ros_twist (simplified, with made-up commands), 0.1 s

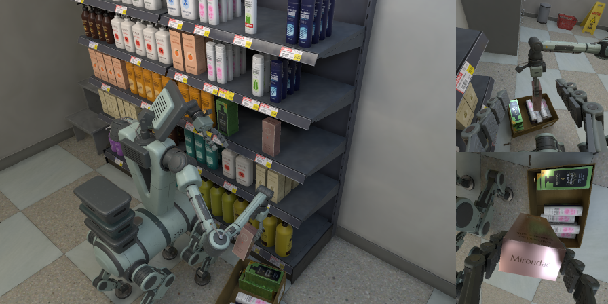R 243 -427 524, -19 20 -96, 1 -98 -21, 71. L 330 -184 856, -12 -85 -51, -93 -8 35, 76. Camera -718 -1210 1856, 60 56 -58, 66 -75 -4

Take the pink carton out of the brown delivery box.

right_twist: {linear: {x: -0.028, y: 0.076, z: 0.192}, angular: {x: 0.33, y: 0.45, z: -0.40}}
right_gripper: {position: 0.061}
left_twist: {linear: {x: -0.086, y: -0.055, z: -0.177}, angular: {x: 0.30, y: 0.23, z: -0.56}}
left_gripper: {position: 0.076}
